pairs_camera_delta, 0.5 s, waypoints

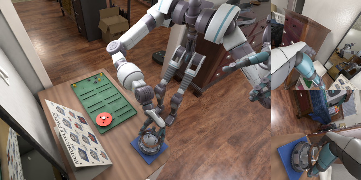R 89 268 851, -31 93 21, 89 36 -29, 72, tips 21 -6 153, 21 119 155, 8 55 82. L 362 -34 524, -84 48 24, -18 -66 73, 119, tips 21 13 152, 30 -130 154, 6 -130 154. Base. Camera 899, 5 -68 -73

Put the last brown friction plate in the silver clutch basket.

R: position x=-1 y=+10 z=+10 rotation rx=+0.0 ry=+0.8 rz=+1.0 grip=-15 thumb thumb_x=+1 thumb_y=+5 thumb_z=+1 index index_x=+0 index_y=-4 index_z=+1 middle middle_x=+0 middle_y=+0 middle_z=+1 | L: position x=+0 y=+1 z=+0 rotation rx=+0.1 ry=+0.0 rz=-0.1 | base forward=+0 left=+0 turn_left=+0.0
